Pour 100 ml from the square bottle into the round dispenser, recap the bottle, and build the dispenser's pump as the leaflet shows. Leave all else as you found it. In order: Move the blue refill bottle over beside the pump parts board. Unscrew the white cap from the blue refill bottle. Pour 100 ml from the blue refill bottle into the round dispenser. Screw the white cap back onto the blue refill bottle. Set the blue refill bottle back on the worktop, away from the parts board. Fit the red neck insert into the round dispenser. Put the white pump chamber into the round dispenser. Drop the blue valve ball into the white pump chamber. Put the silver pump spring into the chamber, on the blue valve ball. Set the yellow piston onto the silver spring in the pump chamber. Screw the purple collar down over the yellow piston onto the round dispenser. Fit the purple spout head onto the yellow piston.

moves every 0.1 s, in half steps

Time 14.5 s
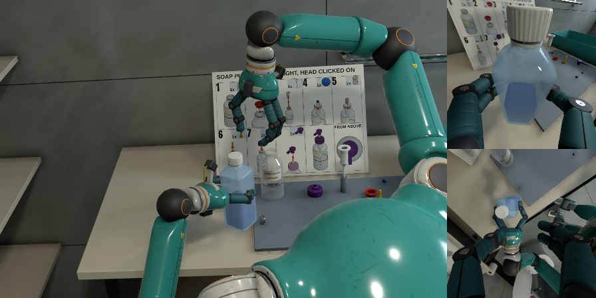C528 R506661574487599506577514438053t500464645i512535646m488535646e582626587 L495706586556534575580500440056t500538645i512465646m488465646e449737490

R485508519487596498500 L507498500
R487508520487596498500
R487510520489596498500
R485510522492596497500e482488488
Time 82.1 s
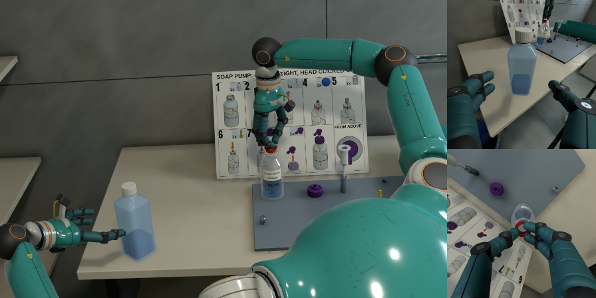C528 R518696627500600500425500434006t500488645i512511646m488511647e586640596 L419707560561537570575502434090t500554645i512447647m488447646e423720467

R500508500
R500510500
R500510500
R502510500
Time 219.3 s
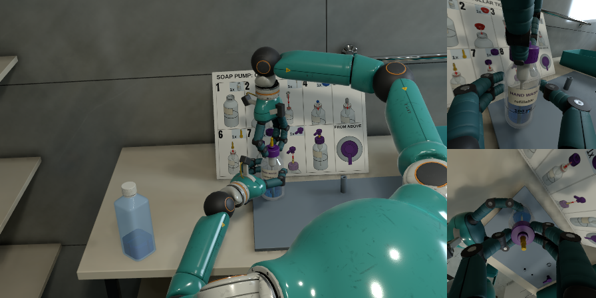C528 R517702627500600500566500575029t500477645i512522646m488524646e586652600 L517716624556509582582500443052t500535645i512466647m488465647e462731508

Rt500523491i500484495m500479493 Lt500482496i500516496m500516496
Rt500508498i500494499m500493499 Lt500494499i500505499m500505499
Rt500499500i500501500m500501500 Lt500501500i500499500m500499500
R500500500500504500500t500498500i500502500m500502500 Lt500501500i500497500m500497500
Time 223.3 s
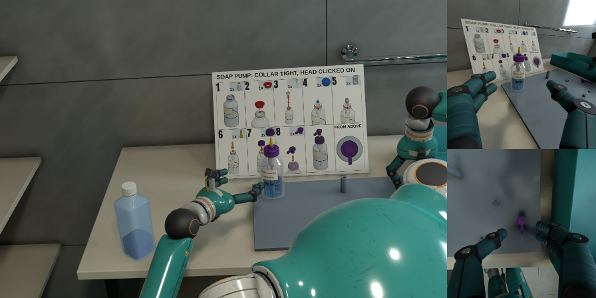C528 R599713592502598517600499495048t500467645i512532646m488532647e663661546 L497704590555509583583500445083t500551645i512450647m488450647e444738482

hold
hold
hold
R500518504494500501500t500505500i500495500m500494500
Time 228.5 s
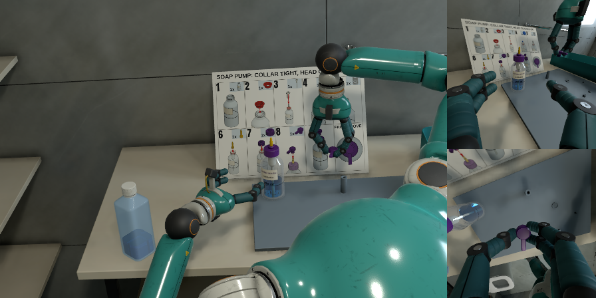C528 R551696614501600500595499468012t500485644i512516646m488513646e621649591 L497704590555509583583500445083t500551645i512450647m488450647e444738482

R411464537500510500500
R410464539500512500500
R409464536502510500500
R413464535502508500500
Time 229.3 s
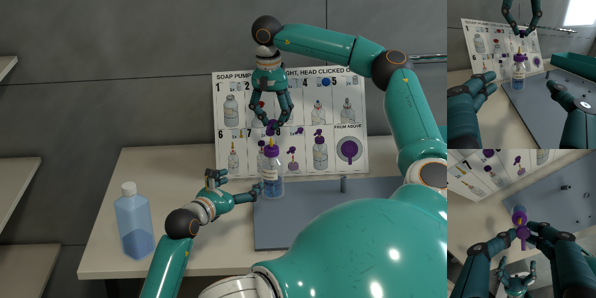C528 R518682627500600500590500457012t500485644i512516646m488513646e583643597 L497704590555509583583500445083t500551645i512450647m488450647e444738482

hold
hold
R500500500
Lt500488501i500509500m500490500
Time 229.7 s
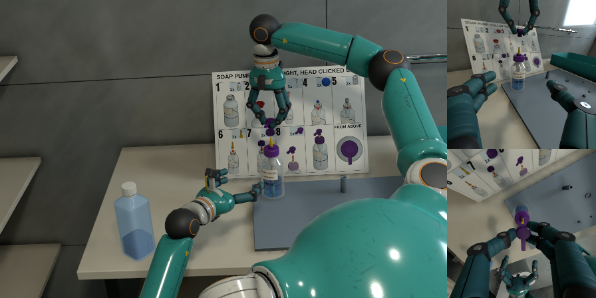C528 R518682627500600500590500457012t500485644i512516646m488513646e583643596 L497704590555509583583500445083t500551645i512450647m488450647e444738482

Lt500481501i500515500
Lt500482501i500513501m500491500
Lt500484500i500511501m500493499
Lt500484499i500510501
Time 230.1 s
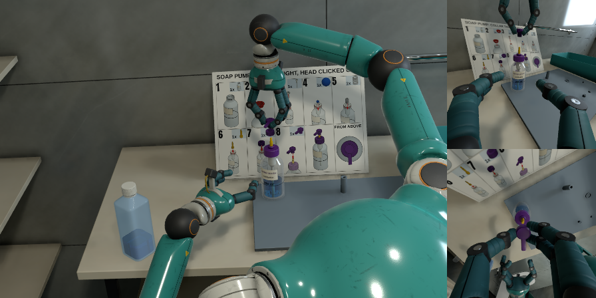C528 R517682627500600500590500457012t500485644i512516646m488513646e583643596 L497704590555509583583500445062t500531646i512464648m488440647e444738482

Lt500486499i500511501
Li500511500m500498500
Li500512499
Li500512499
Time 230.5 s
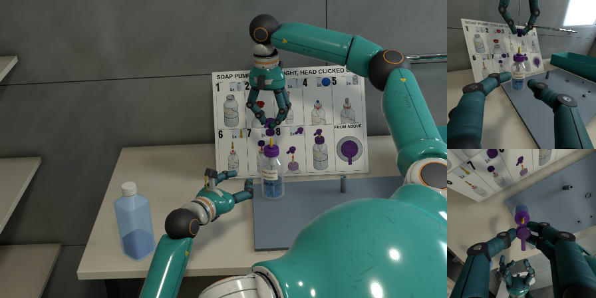C528 R517682627500600500590500457012t500485644i512516646m488513646e583643596 L497704590555509583583500445044t500518645i512477648m488436646e444738482

Li500510499
hold
hold
hold
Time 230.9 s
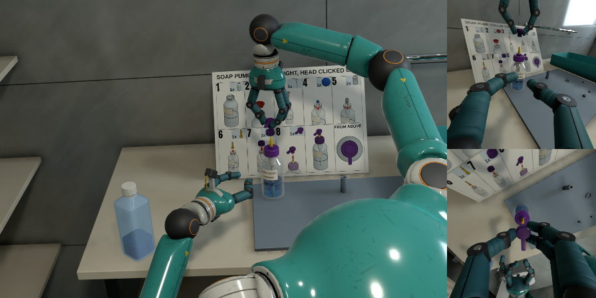C528 R517682627500600500590500457012t500485644i512516646m488513646e583643596 L497704590555509583583500445039t500517645i512487647m488436646e444738482

R498512498502500498500 L504492520492506497500
R496524496504500496500 L508486543482512494500
R496526498502500496500t500531481i500470485 L509482557473518492500
R498522500 L509482559465524491500
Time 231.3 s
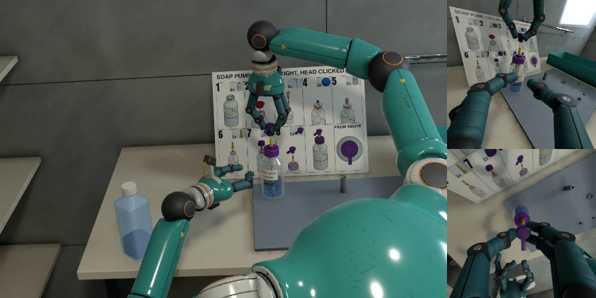C528 R517686627502600502590499457012t500485644i512516646m488513646e582644597 L499701598562517576578490439039t500517645i512487647m488436647e442730492

R500514500 L509480559461526489500
L509480557461526489500
L509480557463526489500
L509480557465524491500
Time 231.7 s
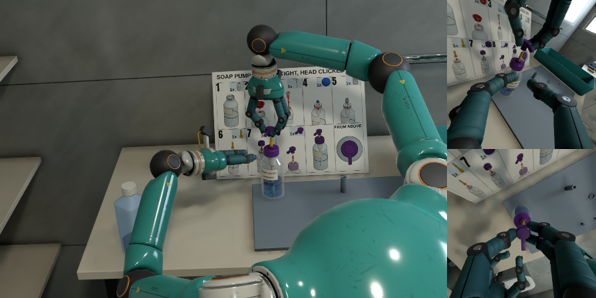C528 R517688627502600502590499457012t500485644i512516646m488513646e583644597 L501697610578530555563465431039t500517645i512487647m488436647e446712512

L510484553472518494500
L508488543480510494500
L504494526488504497500
hold
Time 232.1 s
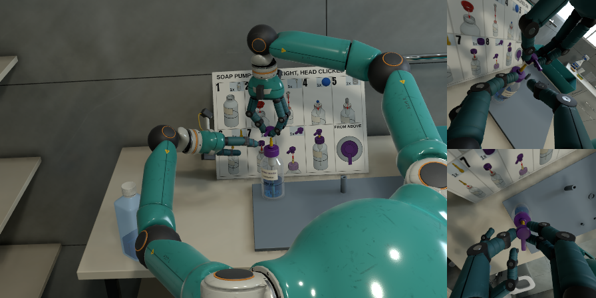C528 R517687627502600502590499457012t500485644i512516646m488513646e583644597 L503694619584534541554451431039t500517645i512487647m488436647e455697524

hold
hold
hold
hold
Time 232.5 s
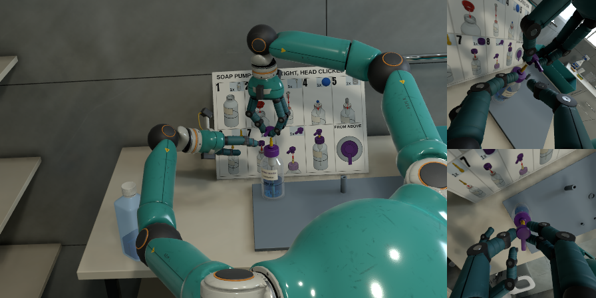C528 R517687627502600502590499457012t500485644i512516646m488513646e583644597 L503694619584535542554451431039t500517645i512487647m488436647e455697524

R500500500500480500500 L504502504500504500500
R500500500500456500500 L507504507500508500500
R502502498500436500500 L511504509500510500500
R504504498500422500500 L511504509500508500500
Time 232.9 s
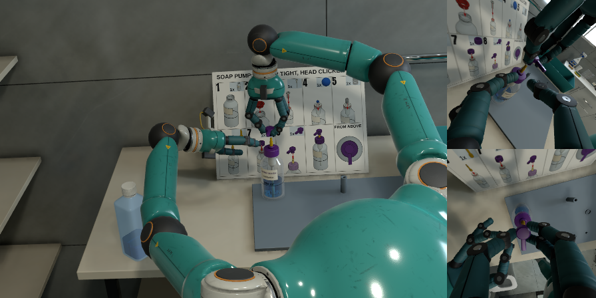C528 R517688627501600502599499485012t500485644i512516646m488513646e583645598 L505695620586535537551451429039t500517645i512487647m488436647e458694526

R504502498500416500500 L508502505500504500500
R502502498500420500500 L502500500500502500500
R500502498500436500500e504498500
R500502500500454500500
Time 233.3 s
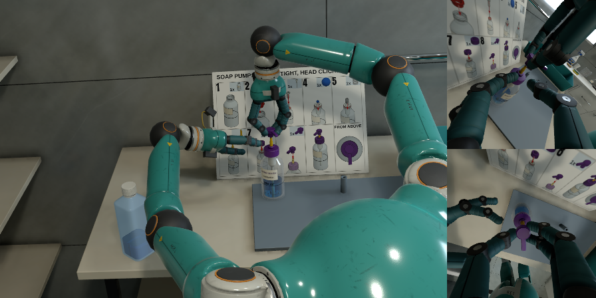C528 R518688626500600503591499541012t500485644i512516646m488513646e585647598 L505695621587534536549451428039t500517645i512487647m488436647e460692527

R500500500500476500500
hold
hold
R502500500
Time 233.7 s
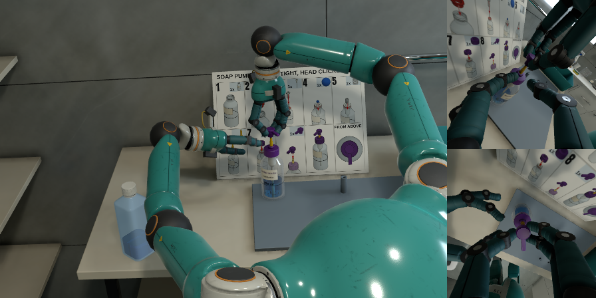C528 R518688626499600503586499551012t500485644i512516646m488513646e585646598 L505695621587534536549451428039t500517645i512487647m488436647e460692527

R504502498
R502504498
R500506500
R500508502
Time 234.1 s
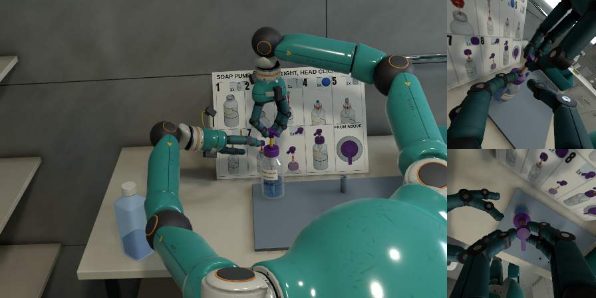C528 R518689626499600503586499550012t500485644i512516646m488513646e586647598 L505695621587535536549451428039t500517645i512487647m488436647e460692527

R500508500
hold
R500504500
hold
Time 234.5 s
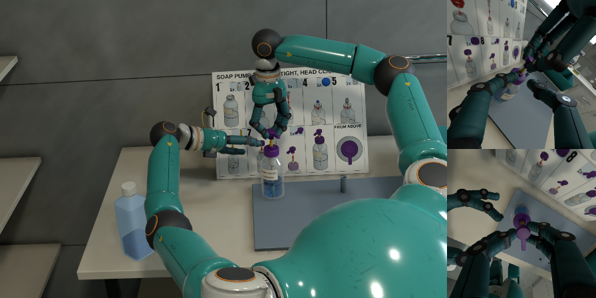C528 R518690626499600503586499550012t500486644i512516646m488513646e586647598 L505695621587535536549451428039t500517645i512487647m488436647e460692527

hold
L515510507
L531518513
L535514513
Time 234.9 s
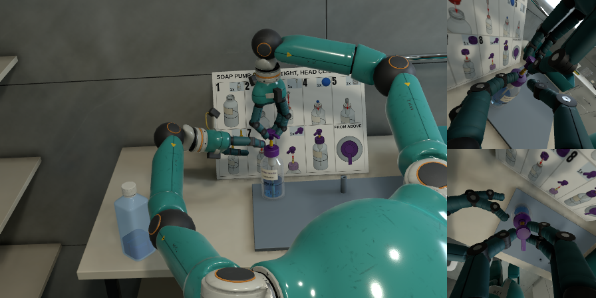C528 R518690626499600503586499550012t500486644i512516646m488513646e586647598 L509697622587534536549451428039t500517645i512487647m488436647e462692528

L531506513
L527502512
L525500510
L515500507
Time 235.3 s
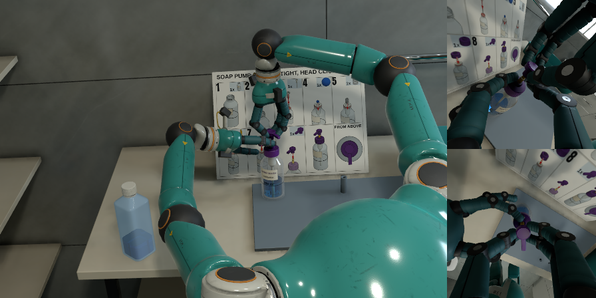C528 R518690626499600503586499550012t500486644i512516646m488513646e586647598 L515698625587534536549451428039t500517645i512487647m488436647e467691530

hold
Rt500530483i500469484
hold
Lt500498500i500503499
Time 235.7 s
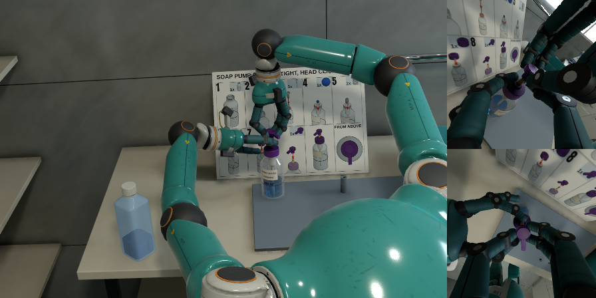C528 R518690626499600503586499550012t500486644i512516646m488513646e586647598 L516698625587534536549451428039t500517645i512487647m488436647e467691531

hold
hold
Lt500498500i500503499
hold
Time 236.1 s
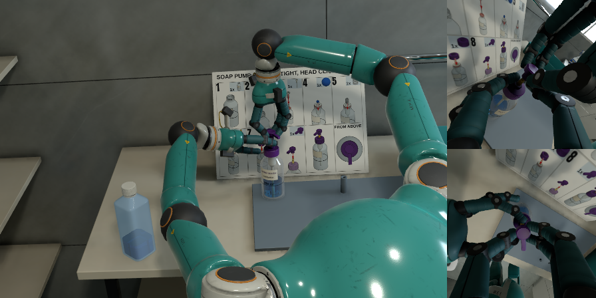C528 R518690626499600503586499550012t500485644i512516646m488513646e586647598 L516698625587534536549451428035t500515645i512490646m488436647e467691531

Li500503499
Lt500498500i500503499
hold
Li500503499
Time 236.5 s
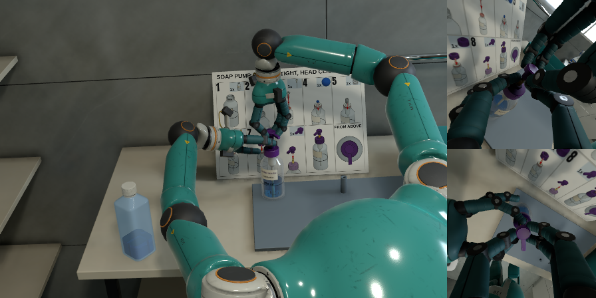C528 R518690626499600503586499550012t500485644i512516646m488513646e586647598 L515698625587534536549451428032t500513645i512492645m488436647e467691531

Lt500498500
hold
Lt500498500
hold
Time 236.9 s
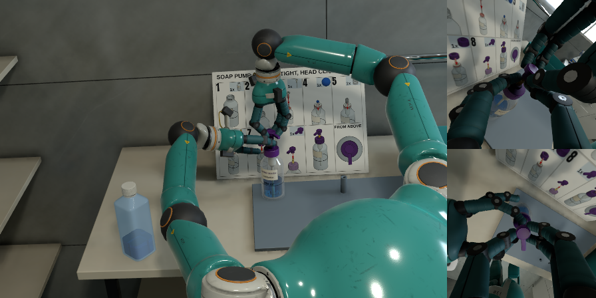C528 R518690626499600503586499550012t500485644i512516646m488513646e586647598 L515698625587534536549451428031t500512646i512492645m488436647e467691531

Lt500498500
Lt500497499
L500502500
L500506500t500496498
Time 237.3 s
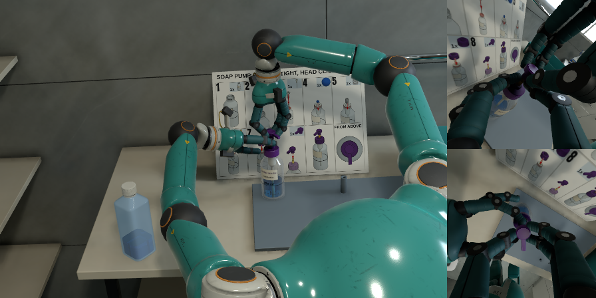C528 R518690626499600503586499550012t500485644i512516646m488513646e586647598 L516698625587534536549451428030t500511646i512492645m488436647e467691531

L500508500
hold
hold
hold
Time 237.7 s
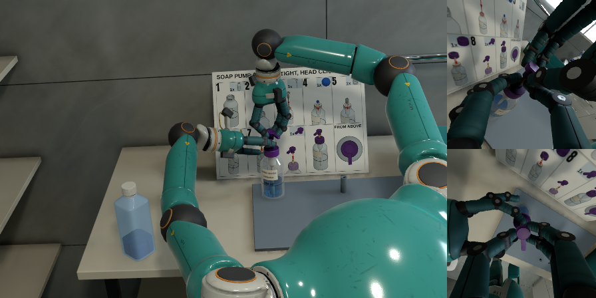C528 R518690626499600503586499550012t500485644i512516646m488513646e586647598 L516698625587534536549451428029t500510645i512492645m488436647e467691530

L500506502
L500510502
hold
hold
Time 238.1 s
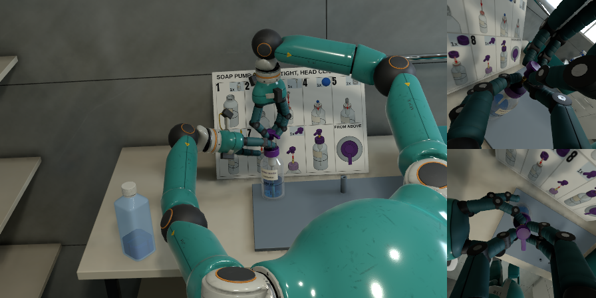C528 R518690626499600503586499550012t500485644i512516646m488513646e586647598 L516699625587534536549451428029t500511645i512493645m488436647e467691530

L500504500t500498499i500501500
hold
hold
hold
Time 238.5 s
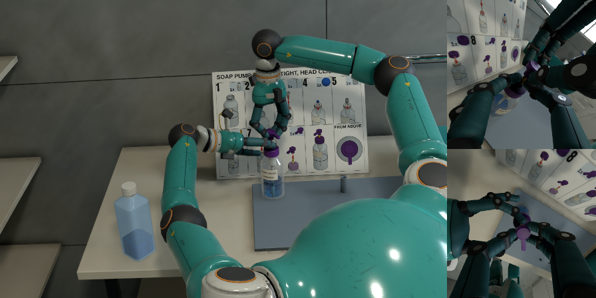C528 R518690626499600503586499550012t500485644i512516646m488513646e586647598 L516699625587534536549451428030t500511645i512493645m488436647e467692530

hold
hold
Lt500482491i500516490
Lt500481490
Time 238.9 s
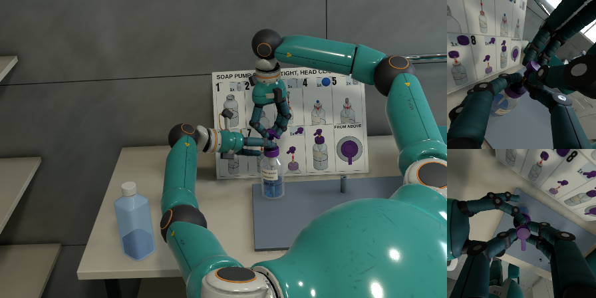C528 R518690626499600503586499550012t500485644i512516646m488513646e586647598 L516699625587534536549451428029t500511645i512493645m488436647e467692530

L500504502
Lt500485492
hold
Li499515491
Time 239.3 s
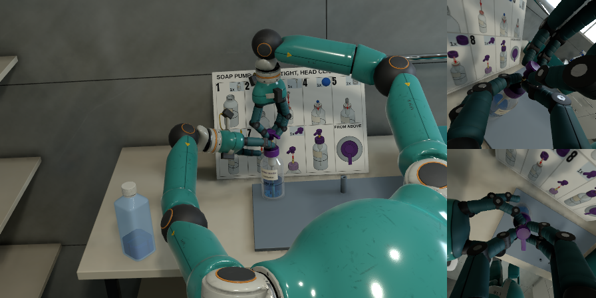C528 R518690626499600503586499550012t500485644i512516646m488513646e586647598 L516699625587534536549451428026t500508644i512493644m488436647e467691530

hold
hold
hold
R500504502 L498504502
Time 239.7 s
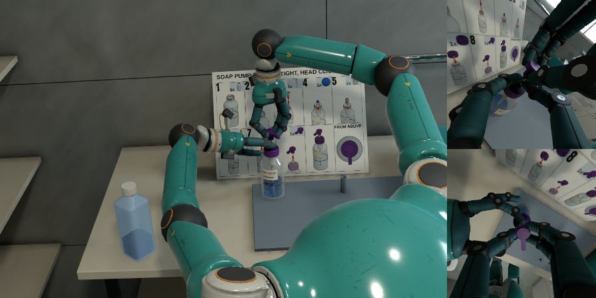C528 R518690626499600503586499550012t500485644i512516646m488513646e586647598 L516699625587534535549451428026t500508643i512493643m488436647e467691530

R500508502
hold
hold
R502510500 L498504502
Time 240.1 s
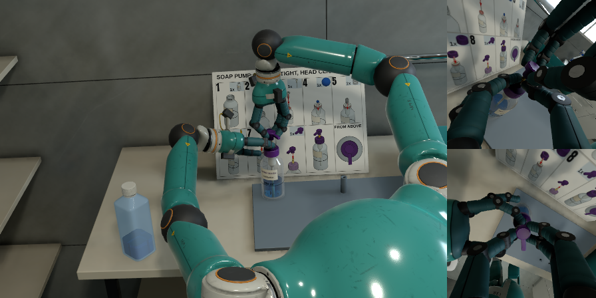C528 R518690626499600503586499550012t500485644i512516646m488513646e586647598 L516699625587534536549451428026t500508643i512493643m488436647e467691530

R502512500
R500512502
L498504502
hold
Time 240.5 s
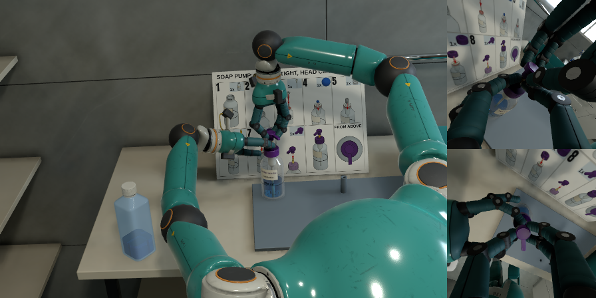C528 R518691626499600503586499550012t500485644i512516646m488513646e587648599 L516699625587534536549451428026t500507643i512492643m488436647e467692530

Ri500469483
hold
R502512502
R502516502
